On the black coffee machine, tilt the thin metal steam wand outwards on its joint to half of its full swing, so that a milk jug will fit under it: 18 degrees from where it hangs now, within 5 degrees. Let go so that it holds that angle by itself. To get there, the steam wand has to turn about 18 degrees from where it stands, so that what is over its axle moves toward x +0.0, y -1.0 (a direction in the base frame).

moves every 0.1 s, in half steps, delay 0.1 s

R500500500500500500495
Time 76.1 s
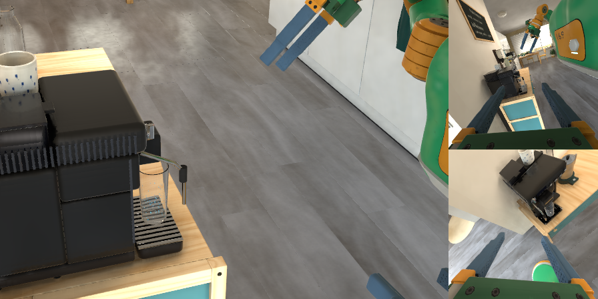C531 R520594467437576486534544583080e587580503 L550608368460507592590522537080e623611322

R490502511504500501500
R472506530511502504489
R453520547518504504500
R435538557523506506491
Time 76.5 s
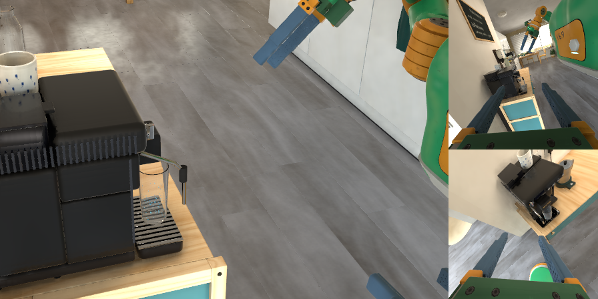C531 R515595472435576491534539585068e586580503 L550608368460507592590523537080e623611322

R427558557527506508500
R430572547524506509492
R442582530523506508500
R451590519521506507491
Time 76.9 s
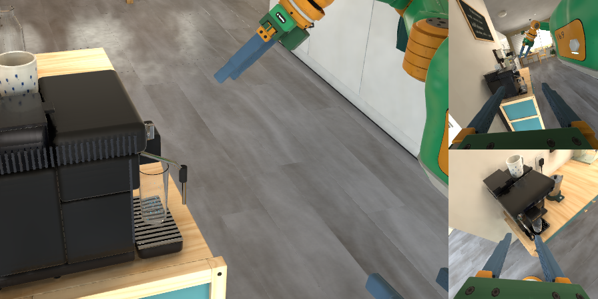C531 R501608482433574505536527589051e584579503 L550608368460507592590522537080e623611322

R464596506519504507500e460504505
R473602497517504506495e449510505
R490606488519504507500e440514502 Le499502502
R506606479520504505500
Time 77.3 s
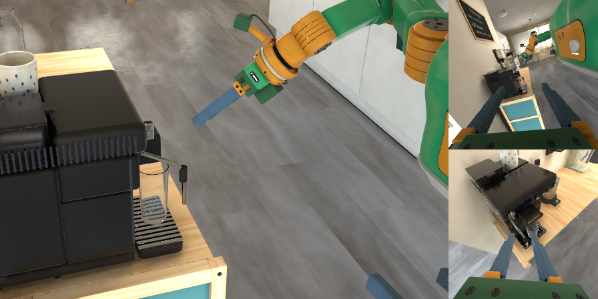C531 R493629483430569517538516591037e576579504 L550608368460507592590522537080e623611322

R519596477521504506500
R528582482523506506500
R516560491520504505500
R495542502512502502500
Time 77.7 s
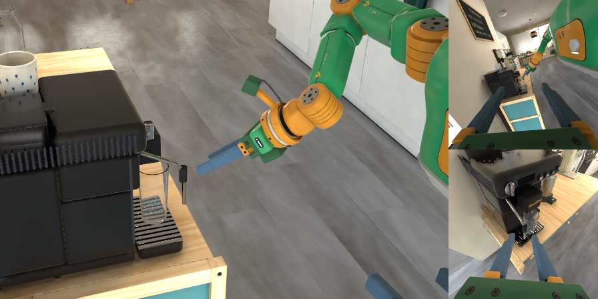C531 R497648479427562530541503591037e558582502 L550608368460507592590522537080e623611322

R486524510
R494510506 L504500501
R502502501500500500500
hold
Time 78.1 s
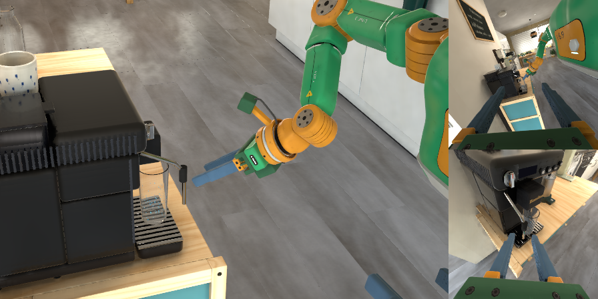C531 R494652480427560533542500591037e550585498 L550608368460507592590522537080e623611322

hold
R497500503
R476510513
R455520524
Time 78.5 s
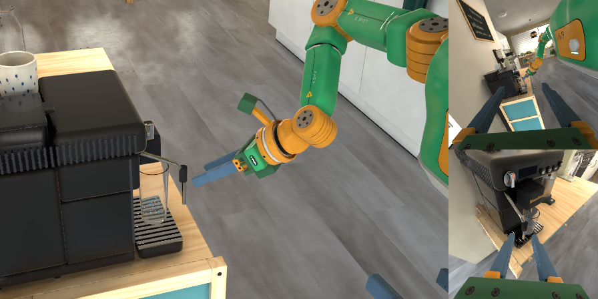C531 R494652480427560533541500591037e550585498 L550608368460507592590522537080e623611322

R448524528
R453520524
R472510513500500500500
R492502504
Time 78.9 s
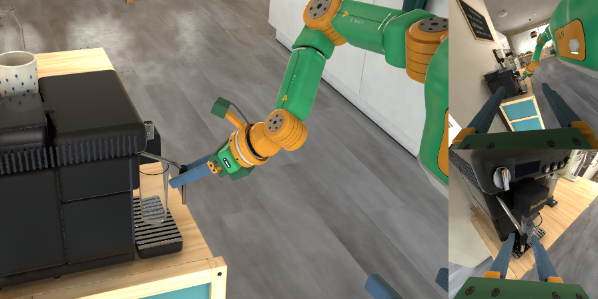C531 R483657486427560533542500591037e547585497 L550608368460507592590522537080e623611322

hold
R504498501500500500464
hold
hold
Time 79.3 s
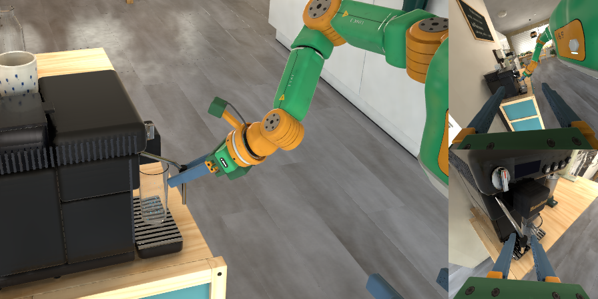C531 R483657486428560533542500591015e547585496 L550608368460507592590522537080e623611322

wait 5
R502500501
hold
hold
R505502498494500498500
R505502493487500495500
R507502487479500493500
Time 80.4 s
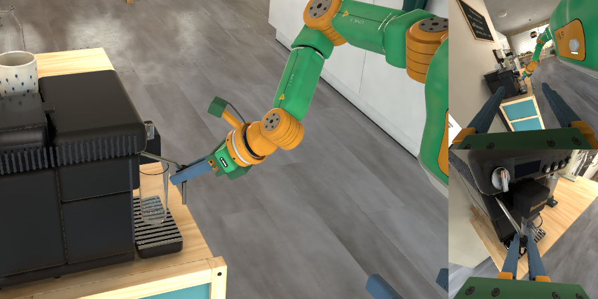C531 R483657486428561533542501591014e547585497 L550608368460507592590522537080e623611322

R510502484476500491500
R510500484473500492500
R509500482473500492500
R507500486477500494500
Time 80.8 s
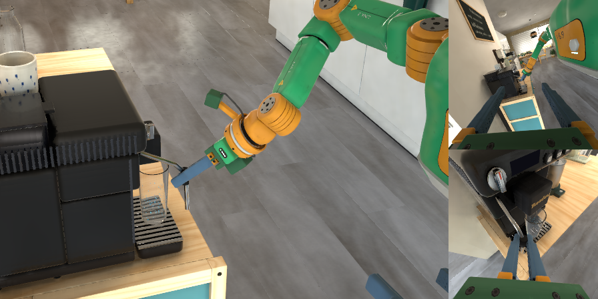C531 R484657483432570522542513590014e552583499 L550608368460507592590522537080e623611322

R506500489484500496500
R504500495492500499500
hold
hold
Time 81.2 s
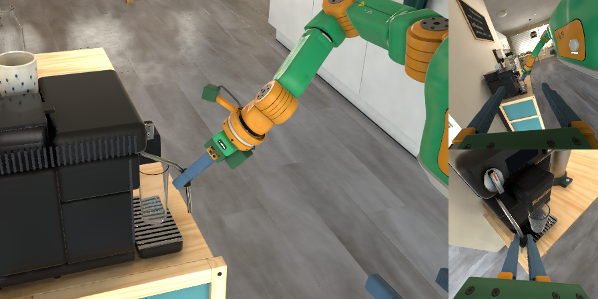C531 R485657481435575514543521588014e555583501 L550608368460507592590522537080e623611322

hold
R503500499499500502530
hold
hold
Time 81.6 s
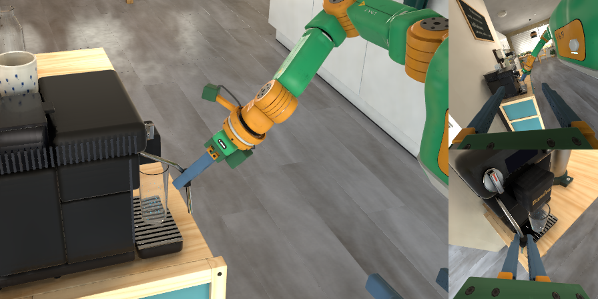C531 R485657481435575513543522588023e555583501 L550608368460507592590522537080e623611322

hold
R510498497
R543488481
R580482467
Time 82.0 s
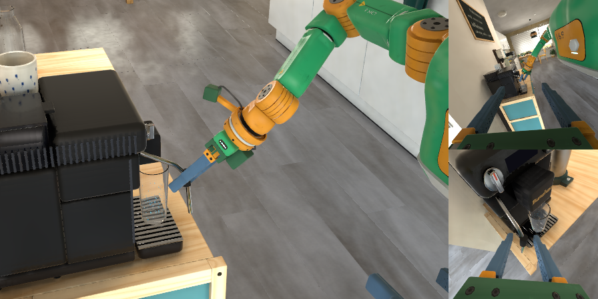C531 R485657481435575513543522588044e555583501 L550608368460507592590522537080e623611322

R597494460
R594510463
R557512478 L503500499
R520506490
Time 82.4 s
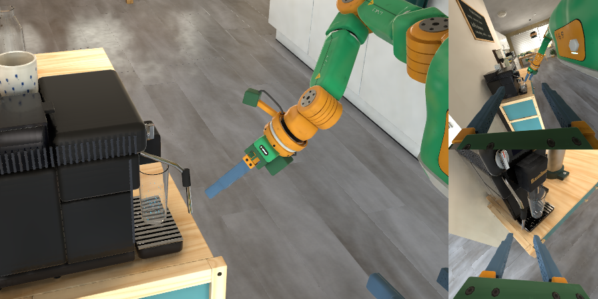C531 R503656474434574513542522588044e561582502 L550608368461507592590523537080e623611322

hold
hold
hold
hold
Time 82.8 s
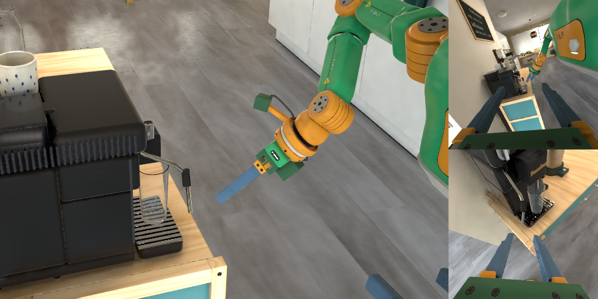C531 R505657473435574513542522588044e560582502 L550608368460507592590522537080e623611322

hold
hold
hold
hold
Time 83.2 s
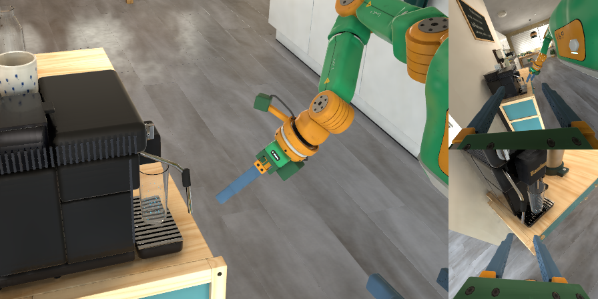C531 R505657473435574513542522588044e560582502 L550608368460507592590522537080e623611322

hold
hold
hold
hold
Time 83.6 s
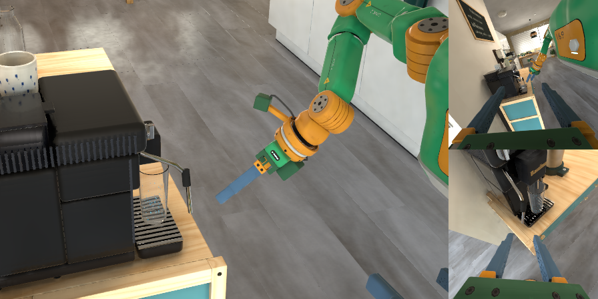C531 R505657473435574513542522588044e560582502 L550608368460507592590522537080e623611322

done
